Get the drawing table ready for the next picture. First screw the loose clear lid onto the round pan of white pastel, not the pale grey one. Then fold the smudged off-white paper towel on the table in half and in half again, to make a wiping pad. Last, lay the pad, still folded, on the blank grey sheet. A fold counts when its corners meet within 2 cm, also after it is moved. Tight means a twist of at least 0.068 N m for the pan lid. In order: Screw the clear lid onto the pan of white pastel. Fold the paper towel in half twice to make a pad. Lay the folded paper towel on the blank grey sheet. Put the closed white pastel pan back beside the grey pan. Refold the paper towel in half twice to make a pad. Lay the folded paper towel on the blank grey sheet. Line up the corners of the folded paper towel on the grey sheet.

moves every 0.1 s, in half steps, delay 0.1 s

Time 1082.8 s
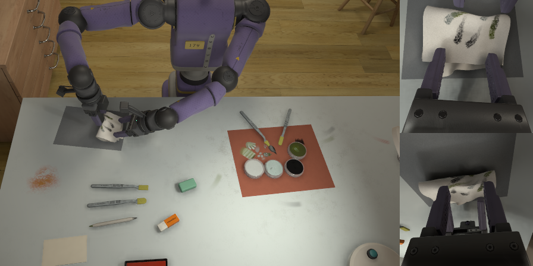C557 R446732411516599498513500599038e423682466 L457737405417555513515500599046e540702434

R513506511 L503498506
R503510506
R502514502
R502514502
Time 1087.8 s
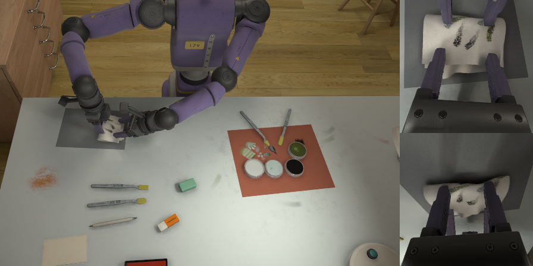C557 R446737407512599499507500600038e425688461 L457738406417555513515500599046e540702435

R501494486500504500500
R501502488
R501510494
R500514500
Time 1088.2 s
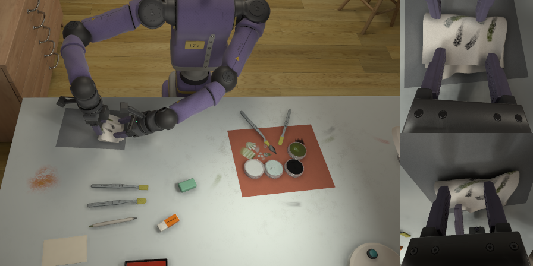C557 R445736403512599499509500600038e426691459 L457738406417555513515500599046e540702435

R500514502
R502510504
R502506504
R502504502
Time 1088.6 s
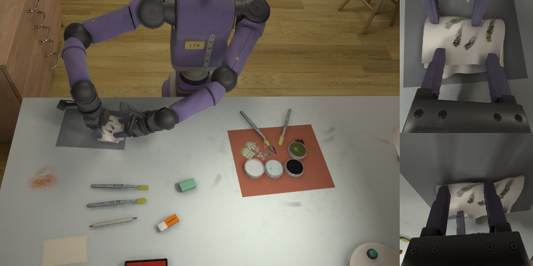C557 R445739403512599499509500600038e426691459 L457738406417555513515500599046e540702435

hold
hold
hold
L504494504
L504492504
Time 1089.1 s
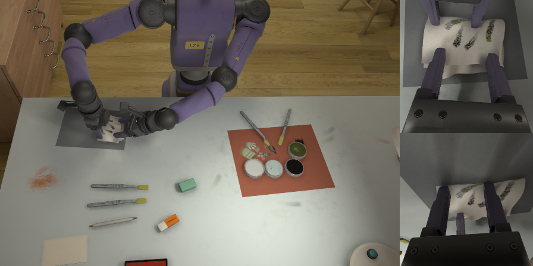C557 R445739403512599499509500600038e426692459 L457738406417555513515500599046e540702435

L503488506
L505486506
L510484505
L516484503500500498506
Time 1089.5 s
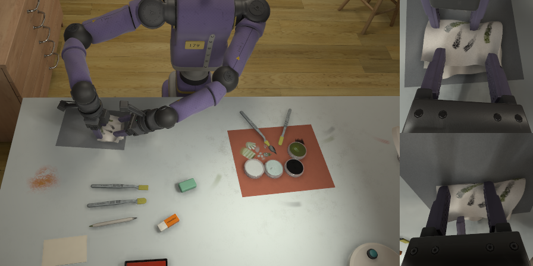C557 R445739403512599499509500600038e426692459 L458736406417555513515500599046e542701434

L522486502498498496500
L528490500498496496500
L530492501500496496500
L530492501500498496500
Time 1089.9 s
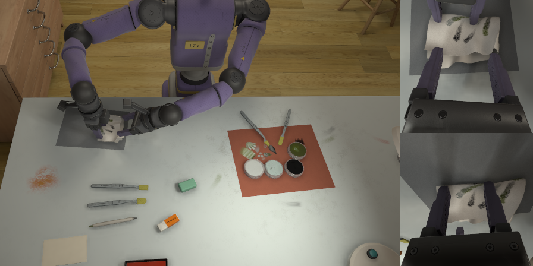C557 R445740403512599499509500600038e426692459 L462733405419557511513500599052e549700431

L524494502498498498500
L516496503498498498500
hold
hold
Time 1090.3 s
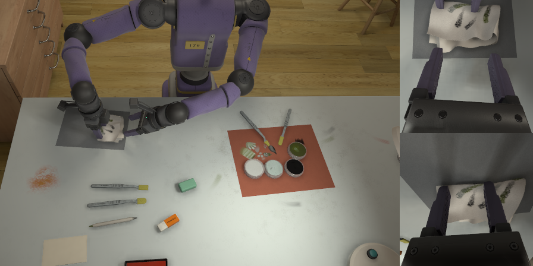C557 R445739403512599499509500600038e426692459 L466733405420559509512500599052e552699430

hold
R502496502
R502492502
R502488504
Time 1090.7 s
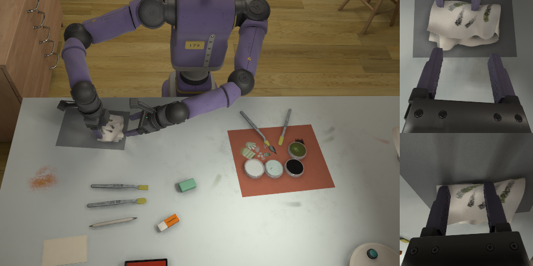C557 R445739403512599499509500600038e426691459 L466733405420559510512500599052e552699430

R502484504
R502482502
R500480502500500502508
R492478503500500504500
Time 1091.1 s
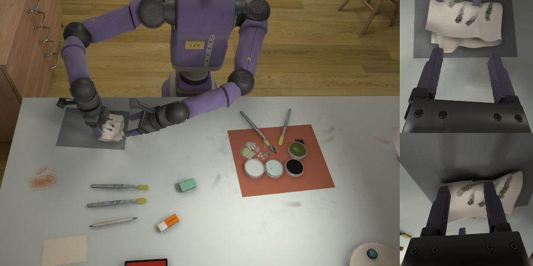C557 R445735403512599499509500600042e426690459 L466733405420559510512500599052e552699430

R484474503501500508518
R474472504501500512500
R470472503501500514506
R474476504501500512500
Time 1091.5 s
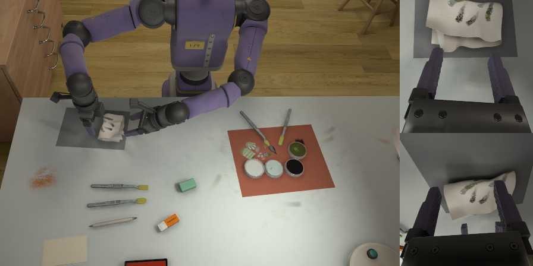C557 R439730403504600500509500600066e426689459 L466733405420559510512500599052e552699430

R484484503501500508500
R494492503
hold
hold
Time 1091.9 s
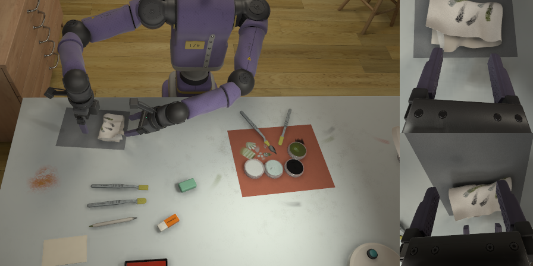C557 R437728403500600500509500600066e426688458 L466733405420559510512500599052e552699430

R506498501500500498496 L502502504500498502500
R512498499500500496483 L501506506500496502494
R522500496503500490500 L499512510500492502500
R531500495503500486482 L497516514500490504500
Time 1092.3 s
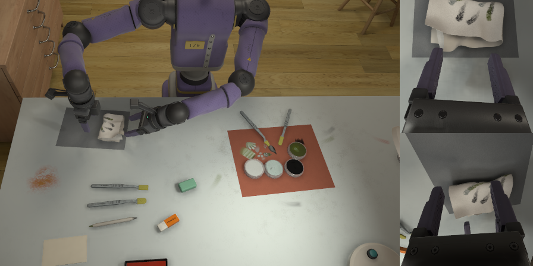C557 R439728402504600502509498600049e427689457 L466734405419558507509500600046e553700430

R533498493503500484500 L495516512500492504500
R535498491504500482486 L493512509502494504500
R537498491504500482500 L493508507500496502500
R535500491503500484492 L496506506
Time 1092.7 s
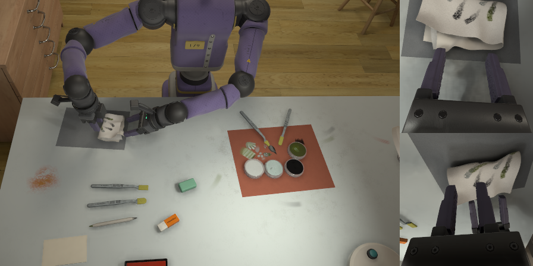C557 R447728400517598505508494599022e429692452 L464738407417556503504500600046e553703431

R531506493503498488500 L500504504
R526512496503498490500 L502502504
R522518500
R516524501
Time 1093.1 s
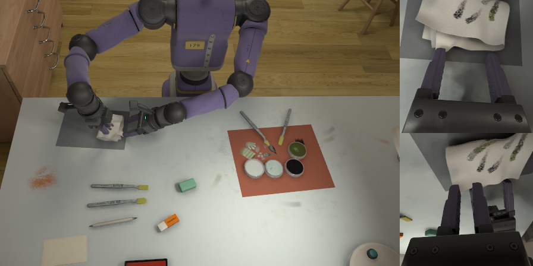C557 R453731398524597507507491599014e431695450 L464738407417555503503500600046e553703431

R514526501
R512524501
R508520503
R506516503
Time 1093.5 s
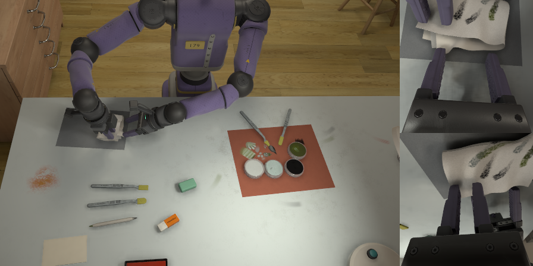C557 R455736398524597507507491599014e432697450 L464738407417555503503500600046e552703431

R504514502
R504510502
R504504502
R502502502
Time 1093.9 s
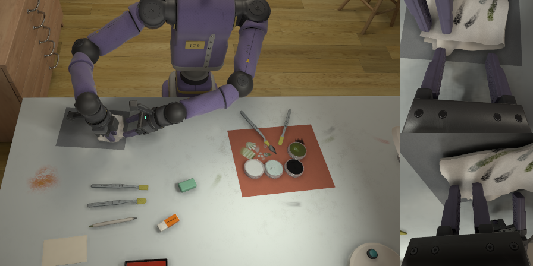C557 R455739398524597507507491599014e432698450 L464738407417555503503500600046e552703431

hold
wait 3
R504500504
R506500504500502498500
R506500504
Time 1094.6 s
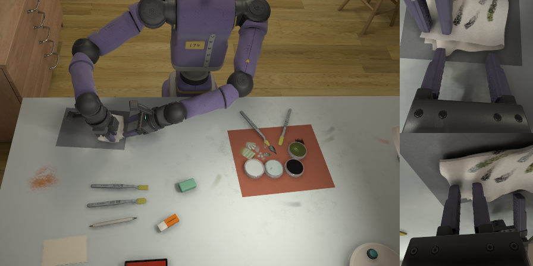C557 R455739398525597507507491599014e432698450 L464738407417555503503500600046e552703431

R507500507498500496500
R509500509
R511500509500500496500
R511500507500500496500
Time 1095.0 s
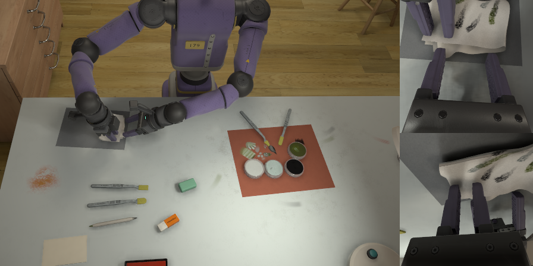C557 R456739399527596506507492599014e432698451 L464738407417555503503500600046e552703431

R509500507500500496500
R509500507
R507500507500500498500
hold
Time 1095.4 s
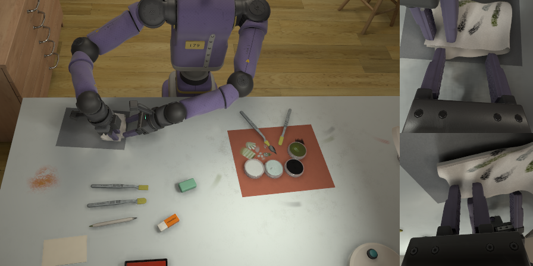C557 R458739399529596506507491599014e431698451 L464738407417555503503500600046e553703431

hold
R504498504
R504494504
R502488502498500502500
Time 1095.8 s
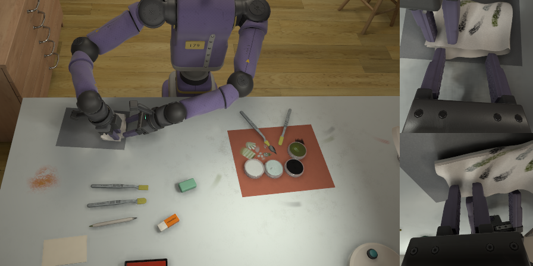C557 R458739400529595506507491599014e431698452 L464738407417555503503500600046e552703431

R500482502
R500480504498500504500
R500478504496500504505
R496476504496500506500
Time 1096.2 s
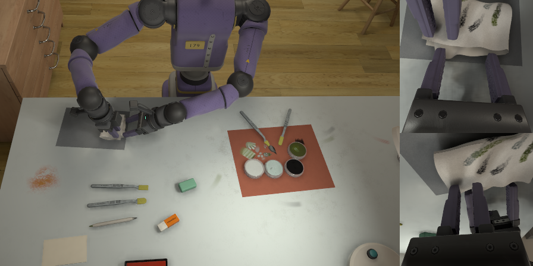C557 R458735400527596504507494600014e430696452 L464738407417555503503500600046e552703431

R492476503495498510516
R481478506495498516500
R471480512494498520517
R460486517494496520500
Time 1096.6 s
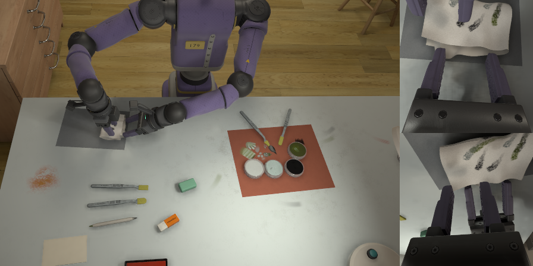C557 R454730401516599500506498600044e429693453 L463738407417555503503500600046e552703431

R452492520496494518517
R450498522500496518500
R452502522501498516506
R464502517501498510500
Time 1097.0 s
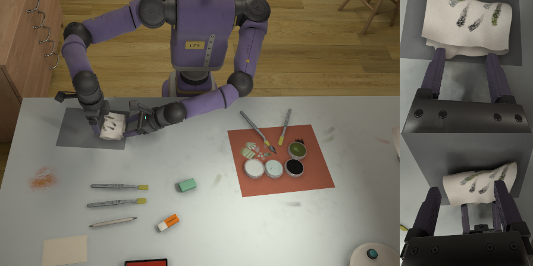C557 R443730405503600500503500600066e425689459 L464738407417555503503500600046e552703431

R477500512499498506500
R489498507500498504500
hold
hold
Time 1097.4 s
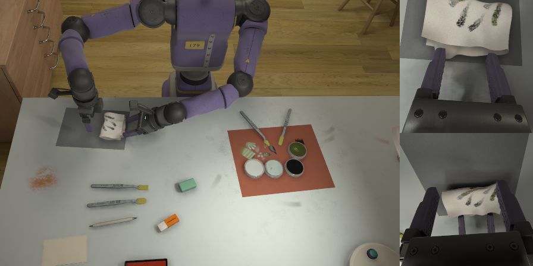C557 R439730406500600500502500600066e425687461 L463738407417555503503500600046e552703431

hold
R505500506500500498496 L502500504500500498497
R511500509500502496485 L502496504
R517500512499502494500 L500492504500498500500
R525500516499502490476 L500490504500496502496
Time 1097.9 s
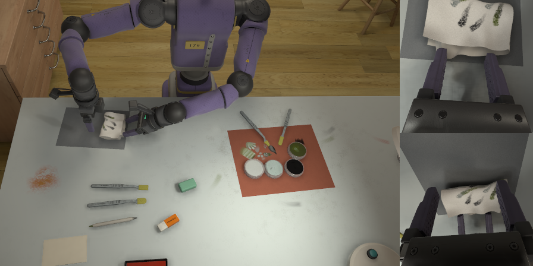C557 R441730407502600500503500600055e424686462 L463738407417556503503500600043e552702431

R529500519499502488500 L499492506500494502497
R531500519499504488486 L496496506500492502500
R531502519499504486500 L496502506498492502500
R531502519499502486487 L499504506
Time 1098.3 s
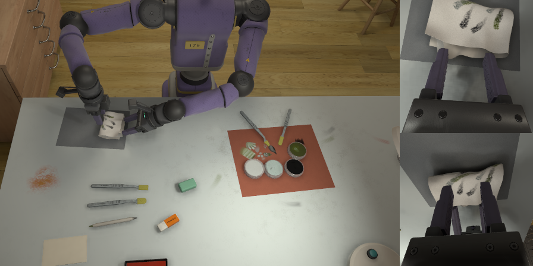C557 R447730410511599499505500600024e423684465 L462737407416555499498500600040e553702431

R530500521499502486500 L502502504500498500500
R530500521499502486489 L502502502
R529504519499502488500
R523508516501502490500
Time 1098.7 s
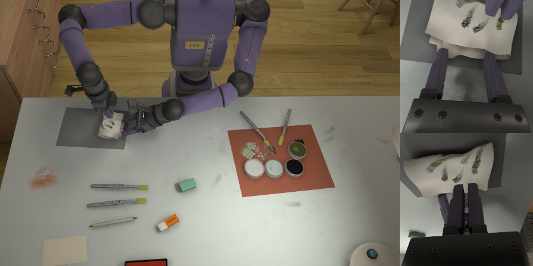C557 R453731414522598498506501600000e422680468 L462738407416555497497500600040e552702431

R517510512
R511512507500500498500
R506512504
R502508504
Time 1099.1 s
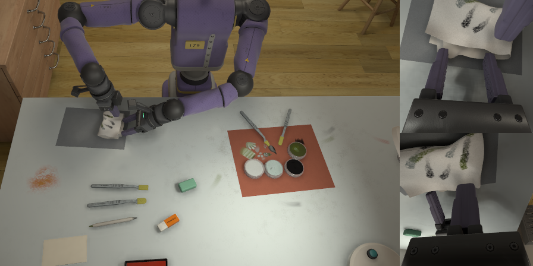C557 R456734416525597498507500600000e422680468 L462738407416555497497500600040e552702431

R502502504
hold
hold
R502500502
R502502504
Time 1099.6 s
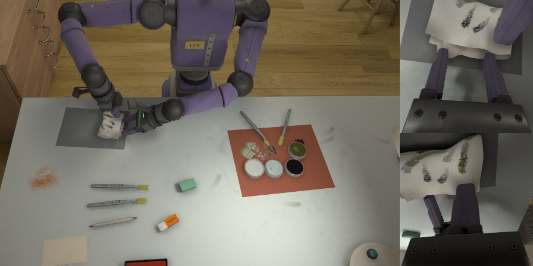C557 R456735416526597498507500600000e422680468 L462738407416555497497500600040e552702431

R501506506
R501508506
R503508506
R503506508
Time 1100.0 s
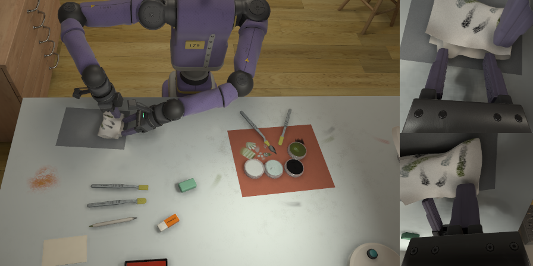C557 R457736416526597498507500600000e422680468 L462738407416555497497500600040e552702431

R501504510
R501504510
R503504510
R503502510
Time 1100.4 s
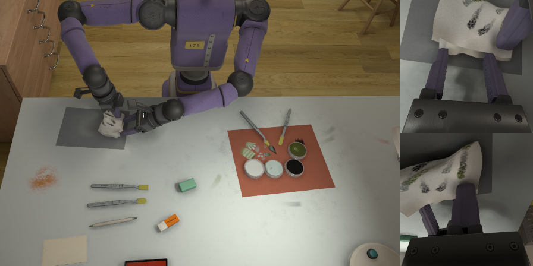C557 R457738418526597498507500600000e422679469 L462738407416555497497500600040e552702431

R501500508
R501500506
hold
hold
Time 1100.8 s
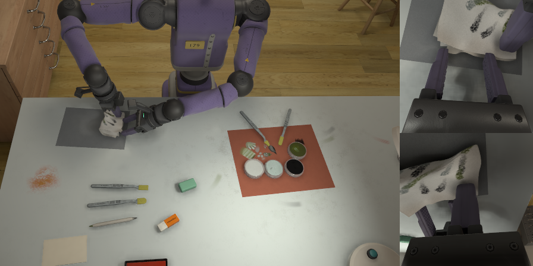C557 R457738419526597498507500600000e422678469 L462738407416555497497500600040e552702431

R502500504
R502500504500500502500
R501502506499500506500
R501502506499500506500
R501504506500500504500
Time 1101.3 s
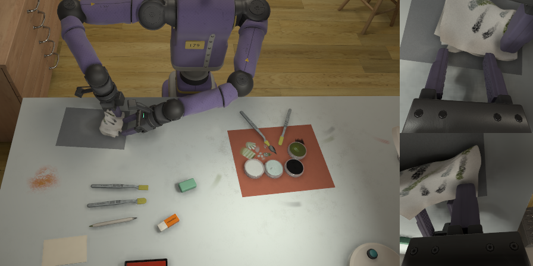C557 R457739420523597498507500600000e422678469 L462738407416555497497500600040e552702431

R501504506500500504500
R501504506
hold
hold
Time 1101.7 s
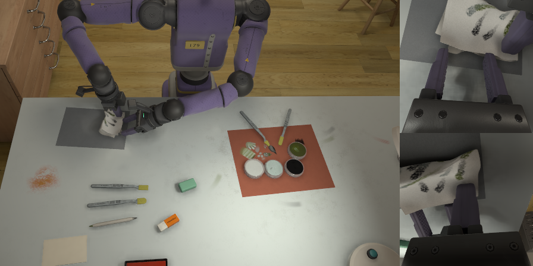C557 R457739420521598498507501600000e422678469 L462738407416555497497500600040e552702431

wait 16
R502500504502500500510
R502496504502500500506
R502488504
R500480502
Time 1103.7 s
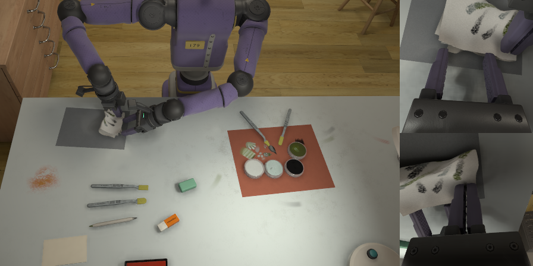C557 R457739420521598499507500600004e422678470 L462738407416555497497500600040e552702431

R500476500
R496476500500500502512
R486474495499500506500
R477472488499500510534
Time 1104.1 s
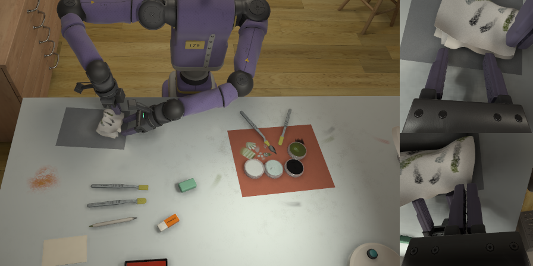C557 R456734420520598499507500600002e422676470 L462738407416555497497500600040e552702431

R464478479501502514500
R454486474502502518540
R448492471502502518500
R448496473501502516520
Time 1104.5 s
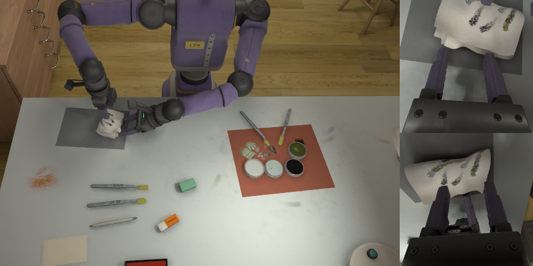C557 R447730414509600500508500600054e423681467 L462738407416555497497500600040e552702431

R462500481499502514500
R475500490499500510500
R488498497
R498498500500500502500
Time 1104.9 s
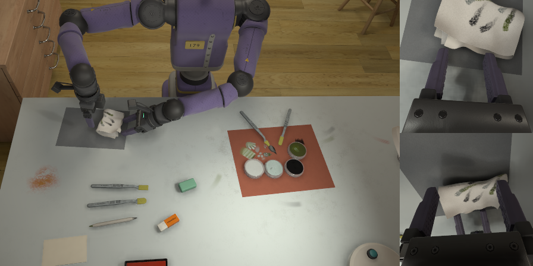C557 R439730410501600500509500600067e423684465 L462738407416555497497500600040e552702431

R502500502
hold
R502498504500500500495
R503498508
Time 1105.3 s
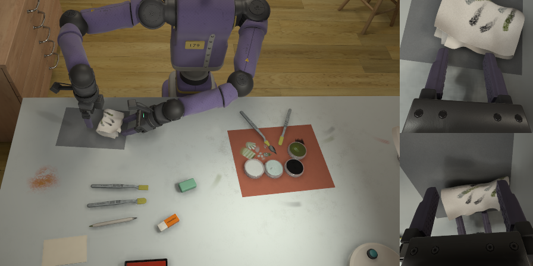C557 R439730410500600500509500600067e423684464 L462738407416555497497500600040e552702431

R507500513500500500482
R510500521500500498500
R512498529498500496486
R515498535498500496500
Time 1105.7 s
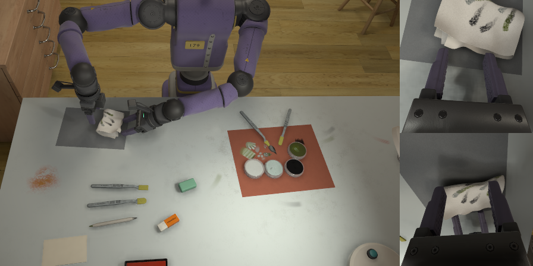C557 R440730413501600500509500600042e422679468 L462738407416555497497500600040e552702431

R517498536500500496485
R517500536500500496500
R517500536500500496488e500476518
R515500535500500496500e500482520
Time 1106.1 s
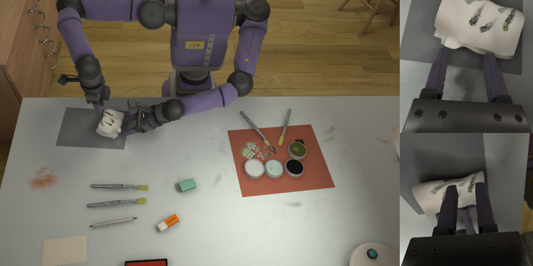C557 R444730421504600500509500600013e422671473 L462738407416555497497500600040e552702431

R515500533498500496493
R512508527
R510516519500500498500
R507524513
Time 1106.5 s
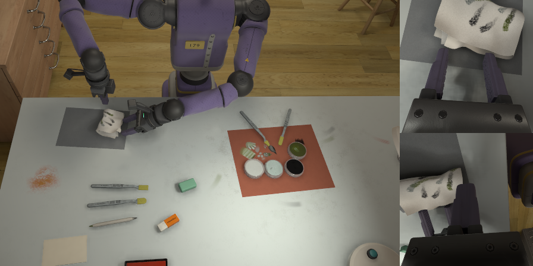C557 R447732427507600499509500600000e423667477 L462738407416555497497500600040e552702431

R505528506
R504528502
R502522498500498500500
R503514494
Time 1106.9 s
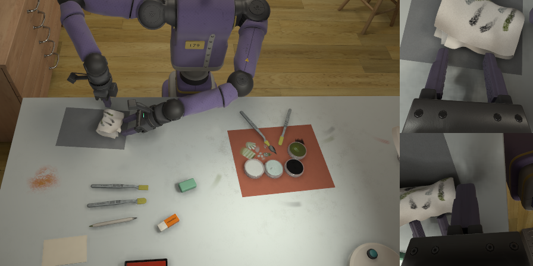C557 R447738427507600499509500600000e422670475 L462738407416555497497500600040e552702431

R503506490500496500500
R503500486
R501498484500496500500
R501498484500494500500
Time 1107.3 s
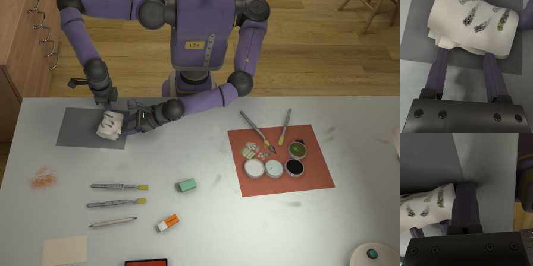C557 R448740424507600500506500600000e422674472 L462738407416555497497500600040e552702431

R501498486
R501496492498496502500
R500492496498496502510
R498482500500498504509
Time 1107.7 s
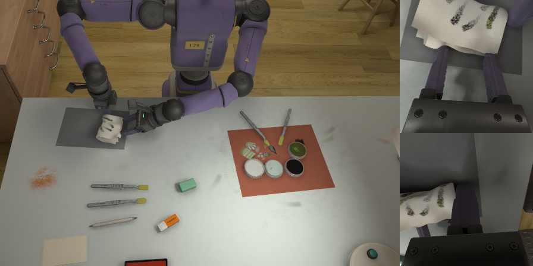C557 R447739421507600500502500600000e422676471 L462738407416555497497500600040e552702431

R494472501499500506521
R488464497499500506500
R483462488499500508531
R480472474501500506500
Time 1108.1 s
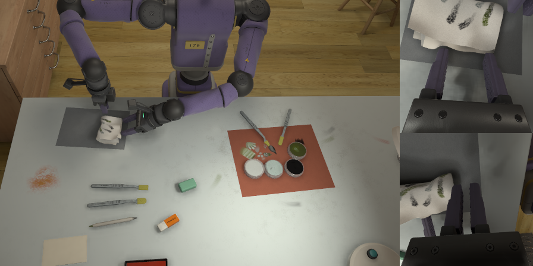C557 R445733420503600500502500600018e422675471 L462738407416555497497500600040e552702431

R479484460502500504534
R478492454
R480496454498500502513
R485500465
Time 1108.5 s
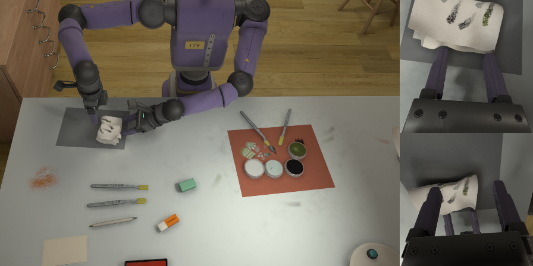C557 R440729411500600500502499600065e423685464 L462738407416555497497500600040e552702431

R492500477
R497498490
hold
R502500504500500500500
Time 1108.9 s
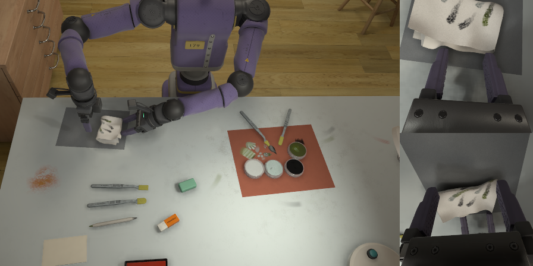C557 R438729406500600500502500600066e425687461 L462738407416555497497500600040e552702431

R502500504
R502498502500500500496
R502498500
R504500496500502500485
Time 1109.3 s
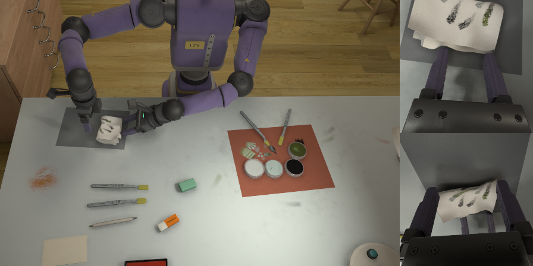C557 R438730406500600500502500600063e425688460 L462738407416555497497500600040e552702431

R507502493500502498500
R509502489498504496488
R511502487498504496500
R511504485498504496488
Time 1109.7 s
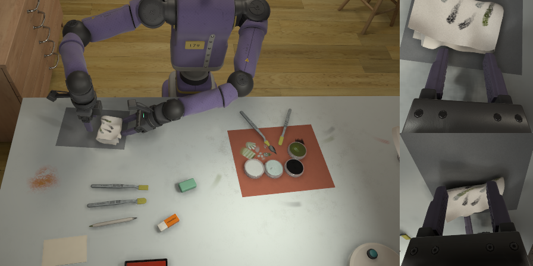C557 R439730403502600500504500600039e426690458 L462738407416555497497500600040e552702431

R511504485500504496500
R509504485500504496487
R509504485498504498500
R511506487498504498500
